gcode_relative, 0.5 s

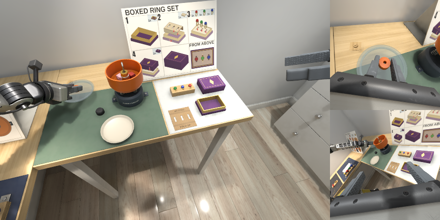R 388 -266 292, 38 80 -46, 80 -54 -28, 110. L 563 366 66, 79 -22 -57, -27 -96 0, 29. Base. Camera 116 1 484, 62 1 -78, 1 -100 0

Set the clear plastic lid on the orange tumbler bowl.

T2 G91 G1 X1.6 Y-43.5 Z101.7 A-0.3 B0.0 C-5.7 S0.0
